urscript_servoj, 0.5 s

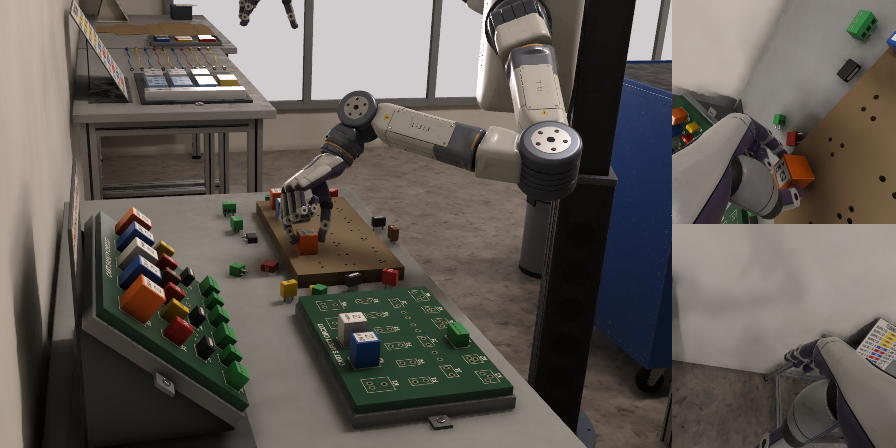R joints 114 27 -97 92 -102 78 -112, 614 -64 327, 0 0 -100, 100 0 0, 96, tips 15 -12 123, 21 106 124, 4 106 125, -13 107 122, -28 104 102. L joints -24 59 18 121 23 -81 37, 398 529 50, -15 31 -94, -91 -42 1, 18, tips 15 -23 125, 15 -70 126, 6 -43 74, -10 -40 66, -22 -39 60. Torso joints 726. Base. Camera 149 1815 554, 14 -93 -35, -99 -17 4
servoj([1.9885, 0.4653, -1.6933, 1.6098, -1.7877, 1.3580, -1.9605]) # right
rq_move(0) # right
set_thumb([0.015, -0.012, 0.123]) # right
set_index([0.021, 0.106, 0.124]) # right
set_middle([0.004, 0.106, 0.125]) # right
set_ring([-0.013, 0.107, 0.122]) # right
set_little([-0.028, 0.104, 0.102]) # right
servoj([-0.4165, 1.0309, 0.3116, 2.1179, 0.4026, -1.4176, 0.6445]) # left
rq_move(206) # left
set_thumb([0.015, -0.023, 0.125]) # left
set_index([0.015, -0.070, 0.126]) # left
set_middle([0.006, -0.043, 0.074]) # left
set_ring([-0.010, -0.040, 0.066]) # left
set_little([-0.022, -0.039, 0.060]) # left
set_torso([0.726])
set_base([0.000, 0.000, 0.0000])

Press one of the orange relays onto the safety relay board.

rq_move(255) # left
set_thumb([0.016, -0.040, 0.120]) # left
set_index([0.017, -0.053, 0.121]) # left
set_middle([0.006, -0.043, 0.071]) # left
set_ring([-0.010, -0.040, 0.063]) # left
set_little([-0.021, -0.040, 0.058]) # left
set_base([0.000, 0.000, 0.0002])
